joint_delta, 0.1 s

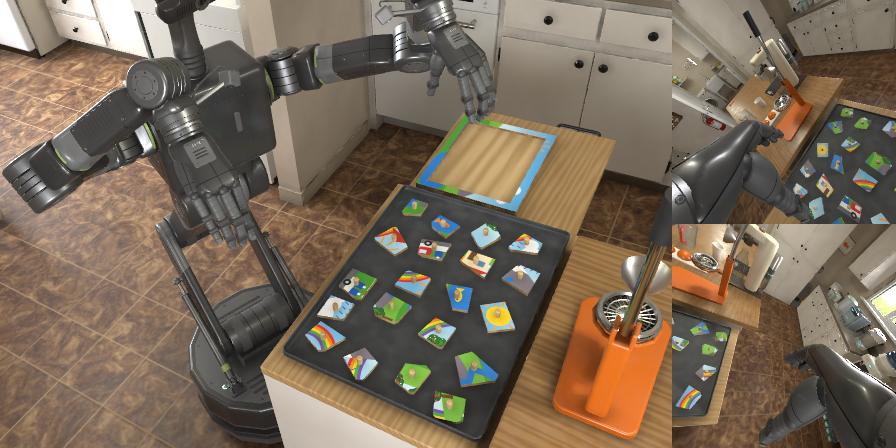R joints 122 33 -76 78 -98 98 -136, 534 -179 457, 0 0 -100, 100 0 0, 96, tips 15 -12 123, 21 106 124, 4 106 125, -13 107 122, -28 104 102. L joints 108 39 -52 76 68 -109 28, 535 285 459, 0 0 -100, -100 0 0, 96, tips 15 12 123, 21 -106 124, 4 -106 125, -13 -107 122, -28 -104 102. Torso joints 298. Base. Camera 1255 -415 1102, -63 37 -68, 57 82 -8

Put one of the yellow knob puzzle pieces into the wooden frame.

R502502501505501502503500 L501503502505502498502500 B540477479
